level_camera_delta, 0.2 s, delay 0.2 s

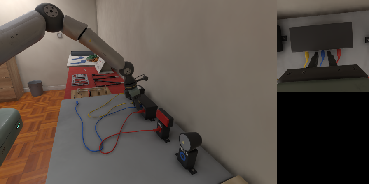R 6 375 721, 26 96 11, 38 0 -92, 30. Base. Camera 424, 2 37 93, 100 -4 0

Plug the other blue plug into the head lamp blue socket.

R455466501500484500500 B500500500
